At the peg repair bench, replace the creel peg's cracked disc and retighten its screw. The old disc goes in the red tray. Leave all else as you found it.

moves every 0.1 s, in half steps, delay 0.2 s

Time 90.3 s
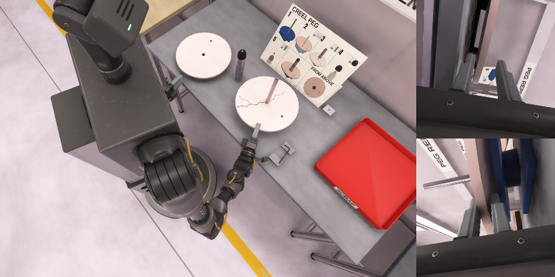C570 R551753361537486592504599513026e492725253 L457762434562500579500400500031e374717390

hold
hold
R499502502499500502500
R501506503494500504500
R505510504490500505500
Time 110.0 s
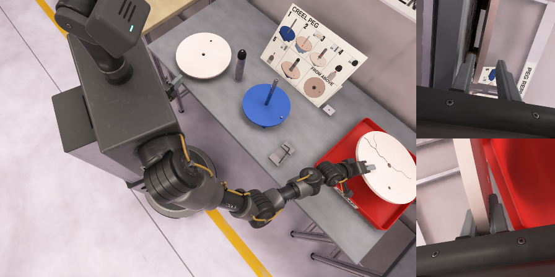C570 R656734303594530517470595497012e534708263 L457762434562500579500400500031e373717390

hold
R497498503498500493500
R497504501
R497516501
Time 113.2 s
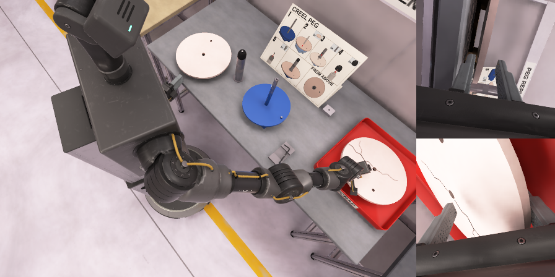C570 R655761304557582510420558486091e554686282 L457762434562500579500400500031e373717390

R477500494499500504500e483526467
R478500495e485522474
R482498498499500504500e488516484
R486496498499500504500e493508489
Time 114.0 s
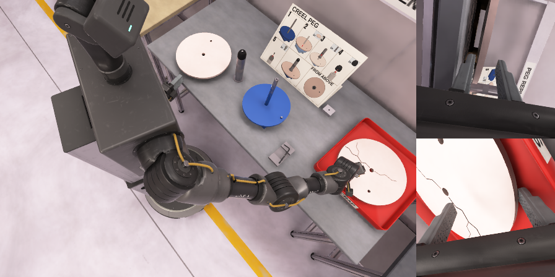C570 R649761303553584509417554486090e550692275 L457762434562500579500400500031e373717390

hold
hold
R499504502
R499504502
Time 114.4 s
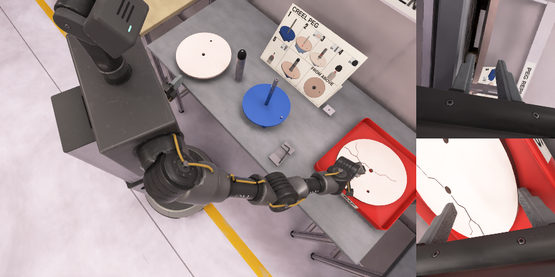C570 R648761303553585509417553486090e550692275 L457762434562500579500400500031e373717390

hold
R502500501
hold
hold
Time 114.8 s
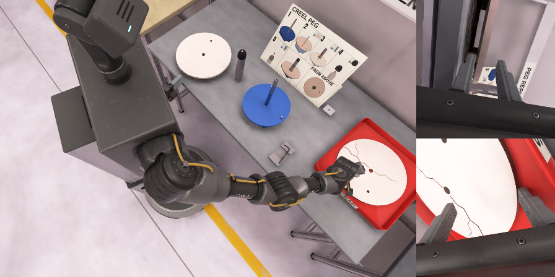C570 R648762303553585509417553486090e550692276 L457762434562500579500400500031e373717390

R500492500501496496500 L504500506
R501480503504494489500 L510502514e504502499
R503458503506488477500 L521502526e508506501
R501436504507478466460 L531504535e516510509
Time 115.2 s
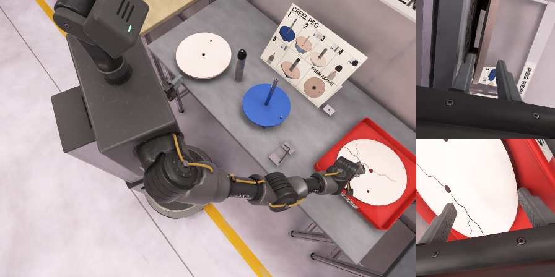C570 R649760303555583511419556484090e549694273 L458762435562500579500400500031e374717391

R485432506500468462500 L533502540
R463440511490462461500 L531500542
R440456516480458464500 L525500533
R429464517475458467500 L516500522500500500470
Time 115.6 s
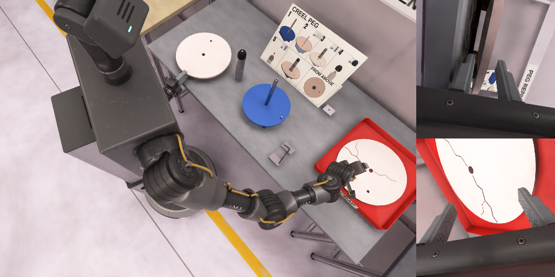C570 R645747305571567523440574469075e539702258 L465762443561500579500400500031e377720394

R423470517473456468500 L508500513
R421472516470454469500
R421478516469454471500
R423484517469454473500
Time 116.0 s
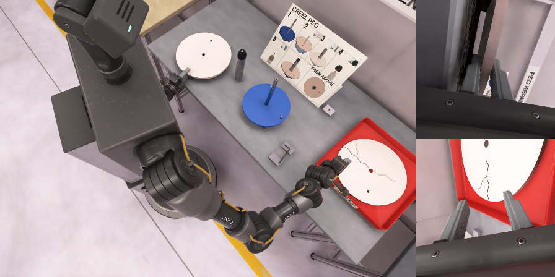C570 R630740308576555534472575440050e528704241 L467763447562500579500400500012e379721396

R421492516468454475500e478476438
R421498516469454477500e484472444
R422508515466454481500
R424516515466454483500
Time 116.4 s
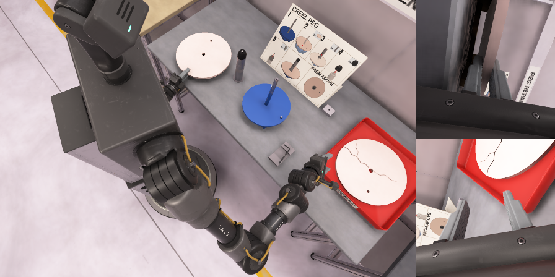C570 R613738312572551547508560421050e523700228 L467763447562500579500400500012e379721396

R424524515465454484500
R422530515464456488500
R422534513462456488500
R422538513461454490500
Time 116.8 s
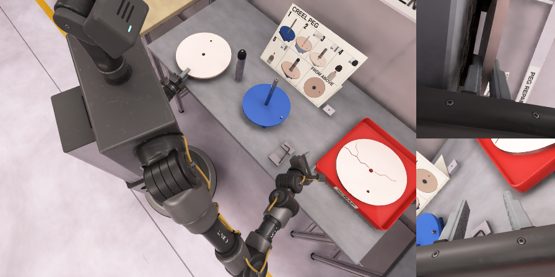C570 R597742315561557555542536416050e522695221 L467763447562500579500400500012e379721396

R425538511461456490500
R429536511463458490500
R441530508471464493500
R459520503478476495500
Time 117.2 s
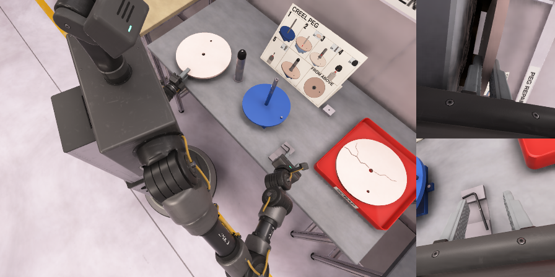C570 R581750317549568555569509428050e522693220 L467763447562500579500400500012e379721396

R479510501489488496500
R491504501496494499500
hold
hold
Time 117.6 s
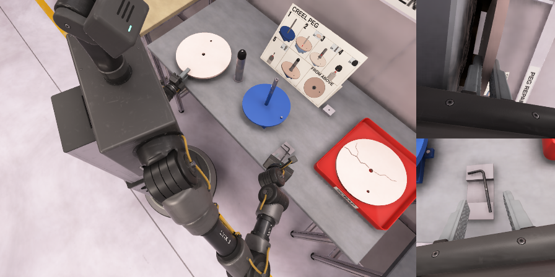C570 R575753318544572554577500436050e523693220 L467763447562500579500400500012e379721396

hold
hold
R501498498
hold
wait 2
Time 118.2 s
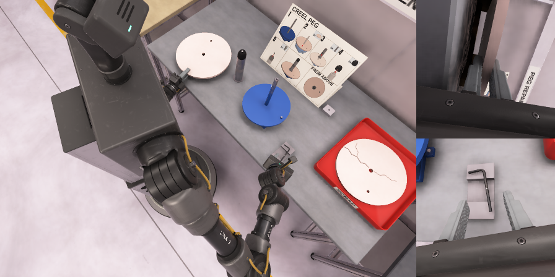C570 R575753318544572554577500437050e523693220 L467763447562500579500400500012e379721396

L491498501500506500500
L482498503500514500500
R500498500 L473496506501522498500
L466496508501528498500
L463496511501530498500
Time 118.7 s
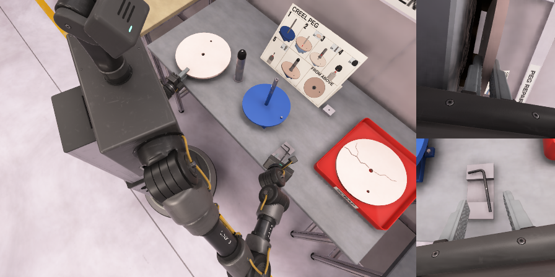C570 R575753318544572554577500437050e523693220 L465763447566500575500400500012e373717401

L465496512501530498500
L466496514501530498500
L468498515501530498500
L470498515501530498500
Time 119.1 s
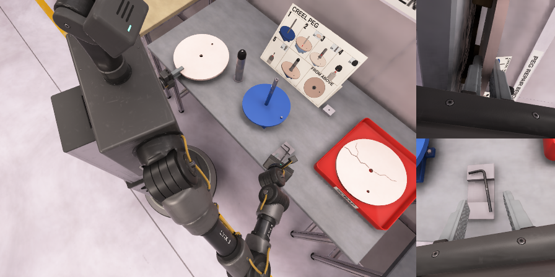C570 R575753318544572554577500437050e523693220 L457762449581501558500400500012e364709414

L472498516501528498500
L473498519501530498500
L479500520501530498500
L487498519501524498500
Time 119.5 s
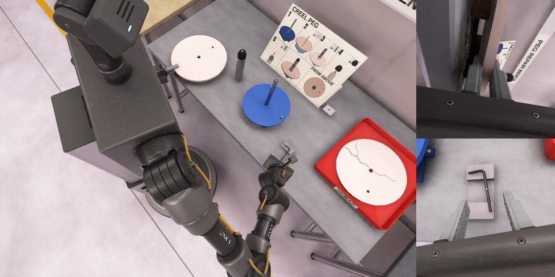C570 R575753318544572554577500437050e523693220 L450762453592500539500400500012e360703425

L495500515500516500500
L497498510500508500500
L499498502
hold
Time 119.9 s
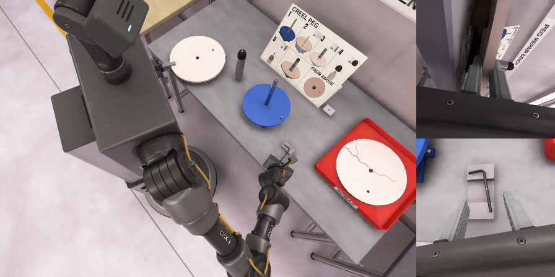C570 R575753318544572554577500437050e523693220 L448763457597500524500400500012e361700431

hold
hold
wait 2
L501498498
hold
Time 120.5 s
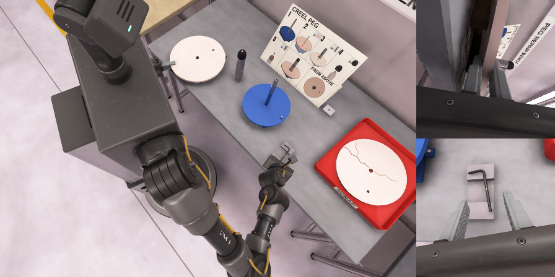C570 R575753318544572554577500437050e523693220 L448763457597500524500400500012e361700431

hold
L501498498500502500514
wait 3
L500500500
hold
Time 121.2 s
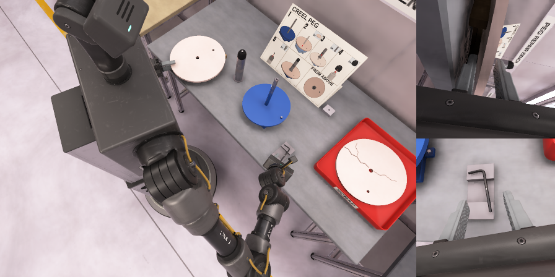C570 R575753318544572554577500437050e523693220 L448762456597500524500400500026e361700431

L501500496500496500500
L504500489500488500500e501508485
L509500478500478500500
L516500470500468500500
L521500467500464500500
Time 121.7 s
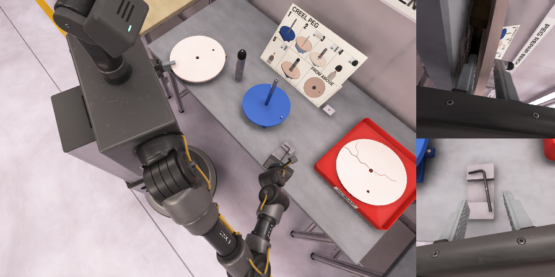C570 R575753318544572554577500437050e523693220 L449762455596500529500400500026e361701428

L525498468500462500500
L530498474500460500500
L535500478500460500500
L539500483500462500500
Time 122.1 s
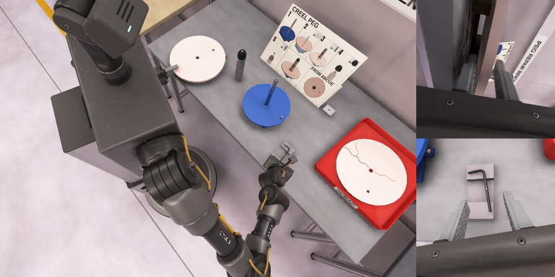C570 R575753318544572554577500437050e523693220 L453762449585500553500400500026e363709413

L539500490500462500500
L535500495500466500500e560540439
L530500499500472500500
L518500502500482500500
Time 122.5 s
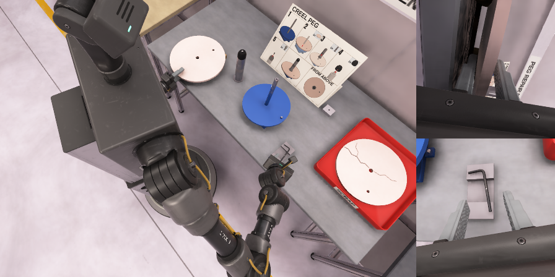C570 R575753318544572554577500437050e523693220 L461762445567500574500400500026e374718397

L508500501
hold
hold
hold
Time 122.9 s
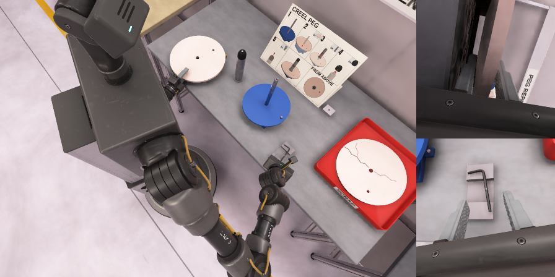C570 R575753318544572554577500437050e523693220 L465762445559500581500400500026e379720393

hold
L499502502
hold
hold
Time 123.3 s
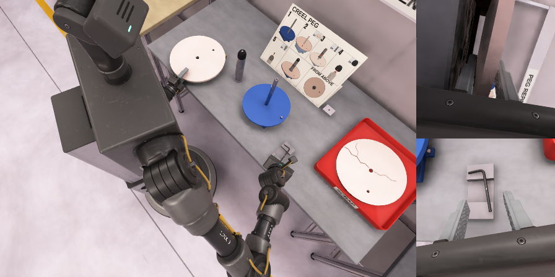C570 R575753318544572554577500437050e523693220 L465762445559500581500400500026e379720393

hold
L499498504500498500500
L499498508500494500474
L499500508
hold
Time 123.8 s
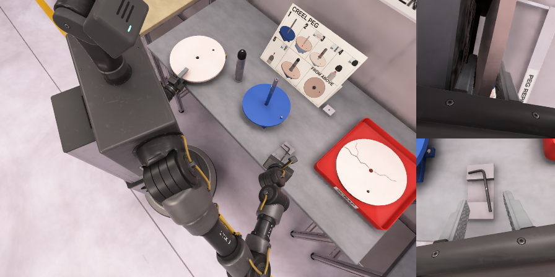C570 R575753318544572554577500437050e523693220 L464762446558500582500400500026e379721393

hold
hold
hold
R500500500
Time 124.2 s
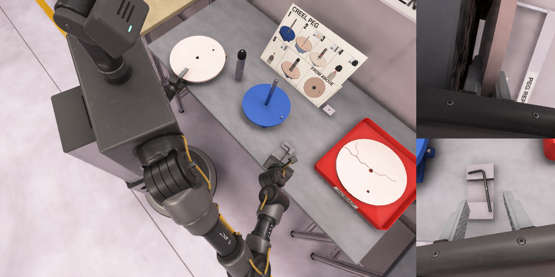C570 R575753318544572554577500437050e523693220 L464763447557500582500400500012e380721393

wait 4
L500496500
hold
hold
hold
L500492500
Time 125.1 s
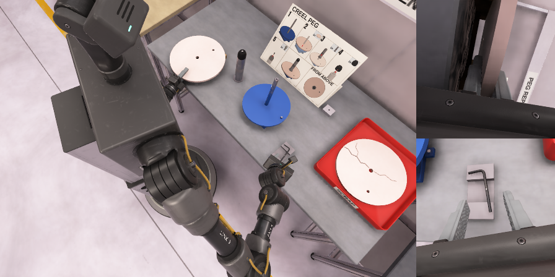C570 R575753318544572554577500437050e523693220 L464763447557500582500400500012e379721393

L500486500
L500476500
L501462504503504497500
L503430518506514496500
L504398533506526494500e435454597
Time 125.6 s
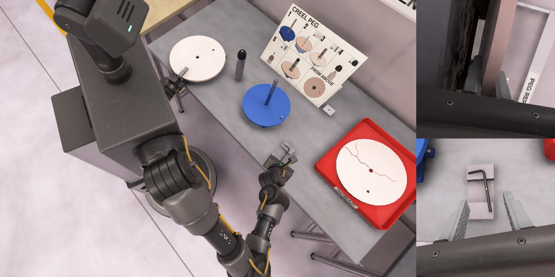C570 R575753318544572554577500437050e523693220 L464760447557504582502400503012e376719395

L503384541507532492500e431438623
L503380543507536492500e441424630
L503380543509536492500e451412631
L505380542507534492500e465398634
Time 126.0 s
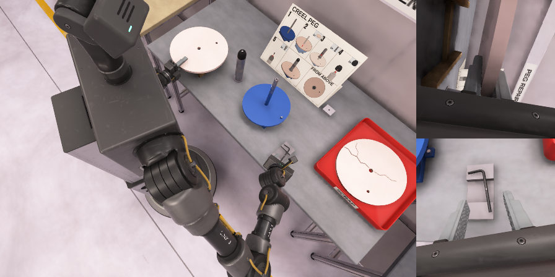C570 R575753318544572554577500437050e523693220 L465741454572504569502400504012e361705420

L506382540507534492500e481384637
L505384537507534492500
L508392532506534494500
L519400521504532493500
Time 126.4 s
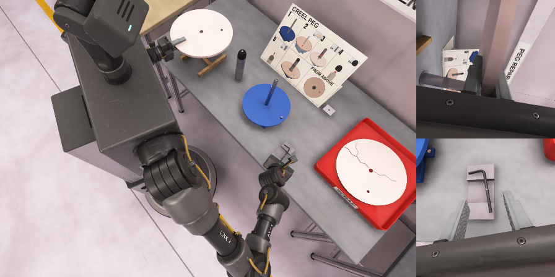C570 R575753318544572554577500437050e523693220 L466717462588503548502400502012e356679450

L537422495502530492500
L554442471502528492500
L569462449502526492500
L581478432503524490500
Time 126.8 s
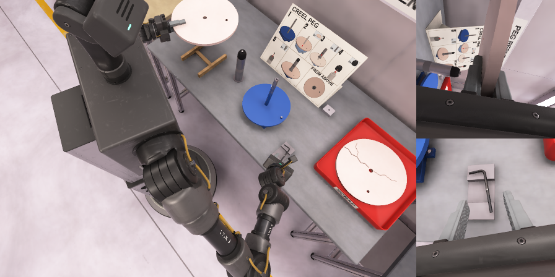C570 R575753318544572554577500437050e523693220 L472700464597503525503400502012e366656471

L587488421503524490500
L588492417501524492500
L589494415501522492500
L591494414501522492500
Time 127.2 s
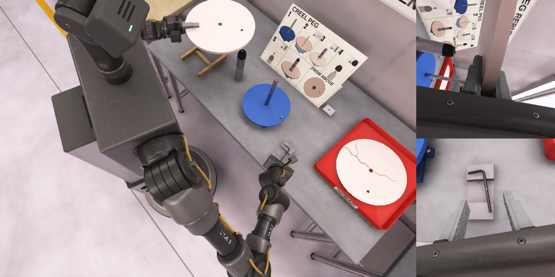C570 R575753318544572554577500437050e523693220 L489697449600503506503400500012e371670469

L594492413499524491500
L591492414499524491500
L591492414499522491500
L591492414499522491500
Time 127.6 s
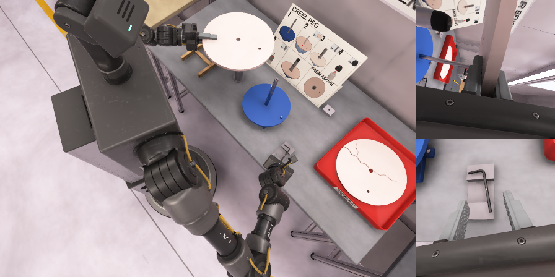C570 R575753318544572554577500437050e523693220 L508697432599503489503400500012e385689466

L592492412497524491500
L592492412497524491500
L589490413499522491500
L584492416499522491500e610538471
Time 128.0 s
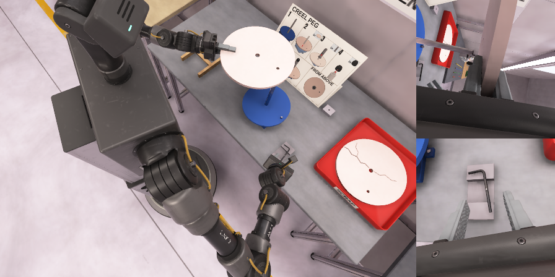C570 R575753318544572554577500437050e523693220 L527697414596503472503400500012e407703462

L560498438496516492500
L535506465496508492500
L511506485
L500502494
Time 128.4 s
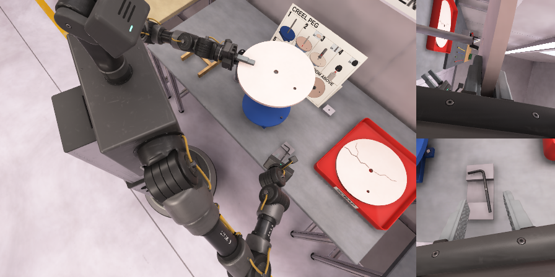C570 R576753318544572554577500437050e523693220 L543698400591502459502400499012e424708458

L499498497
L501496498496502492500
L501494496495502490500
hold
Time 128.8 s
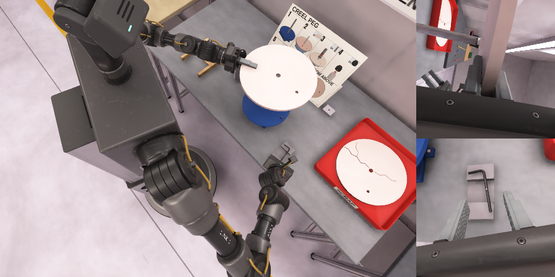C570 R575753318544572554577500437050e523693220 L543700399591502459502400499012e425709457

hold
hold
L498492499496500492500
L498494499
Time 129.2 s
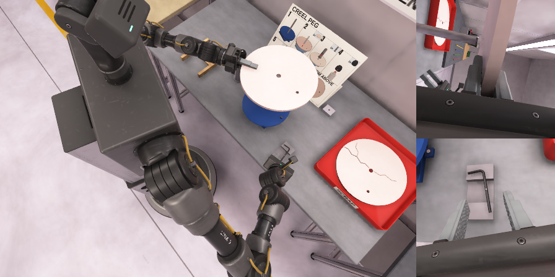C570 R575753318544572554577500437050e523693220 L544700399591500459500400500012e424709456

L498498499496498492500
L497500497
L495504496498496493500
L495508496
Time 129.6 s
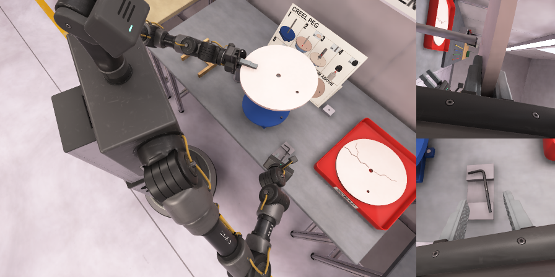C570 R575753318544572554577500437050e523693220 L544700399591499459499400501012e424710455

L497512497
L498510499
L498512499
L498508499
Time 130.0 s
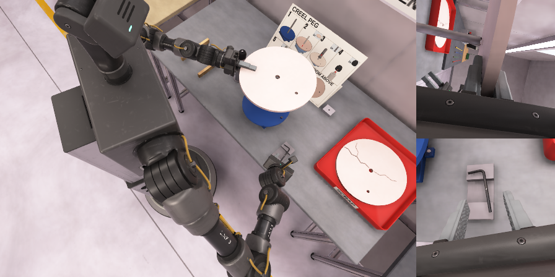C570 R575753318544572554577500437050e523693220 L543703399592499460499400500012e422712453

L499504497
hold
hold
hold
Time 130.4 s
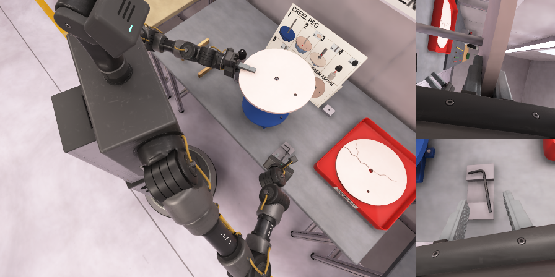C570 R575753318544572554577500437050e523693220 L543706399592499461499400500012e422712453

hold
hold
L498492499
hold
L498492499
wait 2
L498502499
L498514499
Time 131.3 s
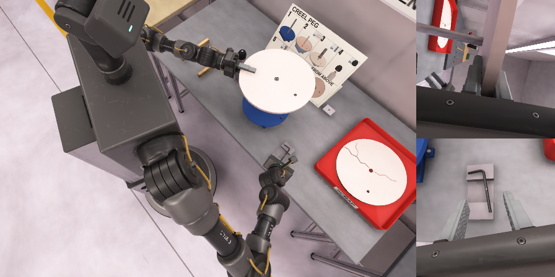C570 R575753318544572554577500437050e523693220 L543705399592499461499400500012e422712453

L497534497
L499548497
L496560499
L496560499
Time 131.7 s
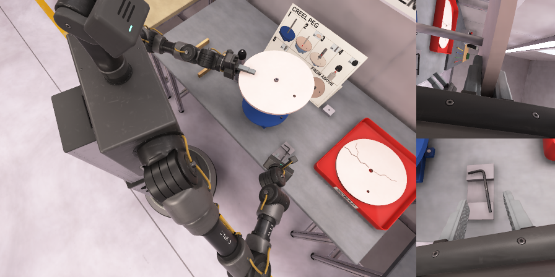C570 R575753318544572554577500437050e523693220 L543711399592498461498400501012e420714450

L499562497
L497564497e502508486
L497564497e504508487
L498562499e504512480
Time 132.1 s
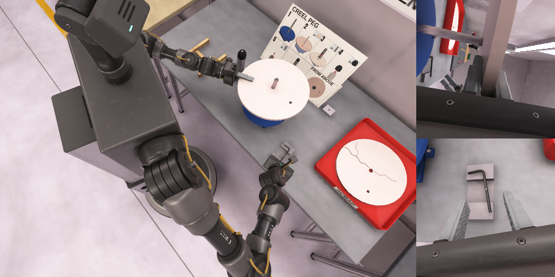C570 R575753318544572554577500437050e523693220 L543725399592498461498400501012e420717446

L498564499e504514476
L499562497e506514475
L497554497e506512477
L496544499e504510480
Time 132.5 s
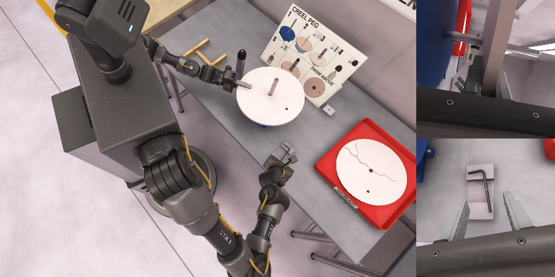C570 R575753318544572554577500437050e523693220 L543740399592498460498400501012e421719442

L498532499e505508485
L498524499e504506489
L499512497e502502492
L499506497e501502492
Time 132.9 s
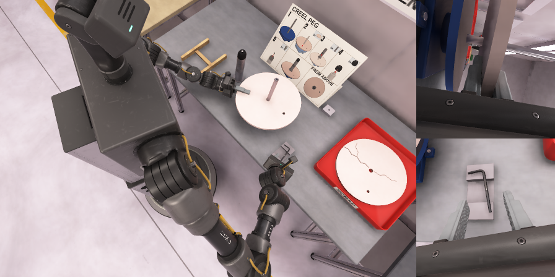C570 R575753318544572554577500437050e523693220 L543750399592499461499400501012e423721439

Le500502494
hold
hold
L498494499
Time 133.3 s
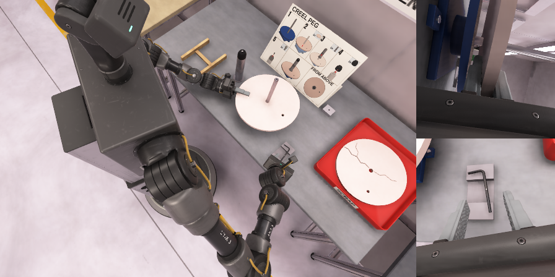C570 R575753318544572554577500437050e523693220 L543752399592499461499400500012e423721438

L498496499497502495500
L498496499499500497500
L499498497501500498500
L499498497499500497500
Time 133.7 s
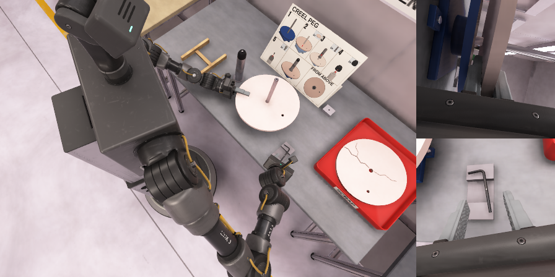C570 R575753318544572554577500437050e523693220 L543752399592501461501400500012e423721439

L498498499499502502514
L498494499500502500506
L496490499
L496494501499500496500
